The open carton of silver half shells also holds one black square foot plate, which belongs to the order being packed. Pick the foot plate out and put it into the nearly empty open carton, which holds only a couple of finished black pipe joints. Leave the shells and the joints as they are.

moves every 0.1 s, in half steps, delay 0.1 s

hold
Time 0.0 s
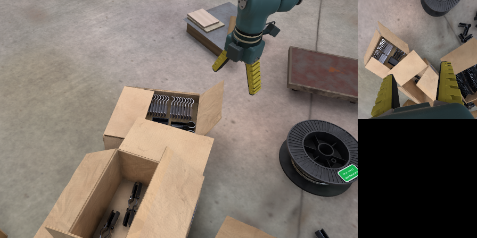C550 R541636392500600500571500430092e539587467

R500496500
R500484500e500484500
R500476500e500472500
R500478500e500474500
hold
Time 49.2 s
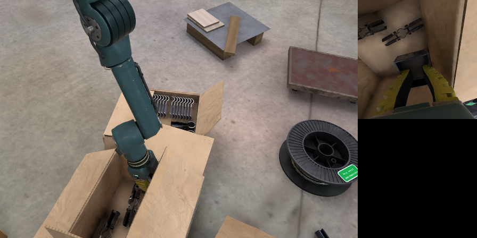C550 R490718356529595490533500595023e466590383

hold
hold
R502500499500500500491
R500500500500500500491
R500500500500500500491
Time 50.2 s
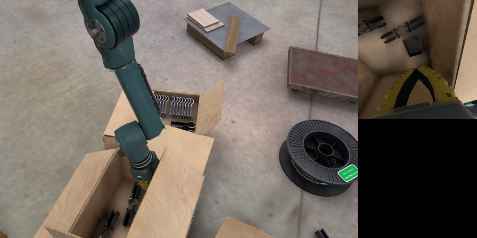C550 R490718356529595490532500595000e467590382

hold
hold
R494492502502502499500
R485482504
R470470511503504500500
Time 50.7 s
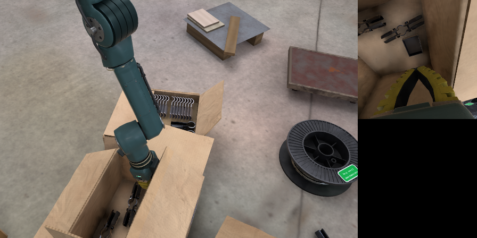C550 R489716356529595490533500595000e465589384

R464460513504504499500e421484555
R461450512504506499500
R451440516504508499540
R455430507503508498540
R459424499500508497540
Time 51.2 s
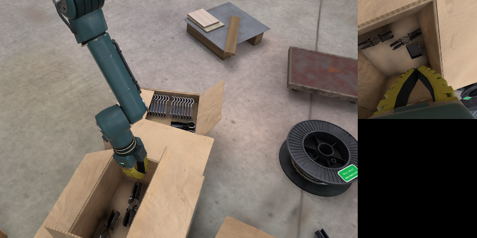C550 R477701360529595493538495592009e445580399

R461424495502508499540
R464428493500508500540
R475444491500506500540
R485464494500504500540
R492482493500504500529
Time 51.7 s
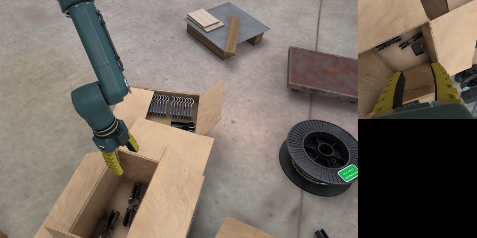C550 R469684358529595491544495590077e440571410

R496494498500502500500
hold
hold
hold
hold
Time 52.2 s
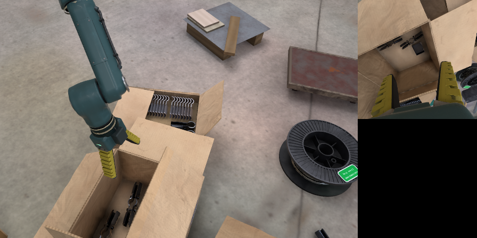C550 R469683358529595491545495589092e440570411

hold
hold
hold
hold
hold
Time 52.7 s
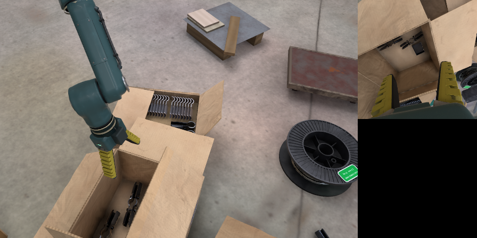C550 R469683358529595491545495589092e440570411

done
